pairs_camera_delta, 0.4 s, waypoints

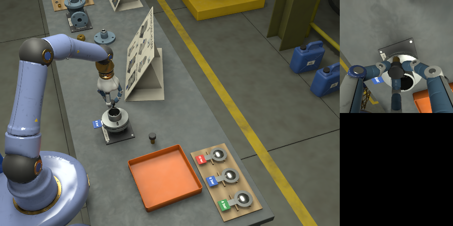R -251 -49 1529, 0 69 73, 87 36 -35, 25, tips 0 -20 146, 17 10 146, -19 11 146. Base. Camera 1222, 0 -68 -73

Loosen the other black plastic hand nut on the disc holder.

position x=+1 y=+1 z=-1 rotation rx=-0.4 ry=-36.7 rz=-38.9 grip=-15 thumb thumb_x=+0 thumb_y=+20 thumb_z=-10 index index_x=-25 index_y=-16 index_z=-16 middle middle_x=+26 middle_y=-14 middle_z=-16 | base forward=+0 left=+0 turn_left=+0.0
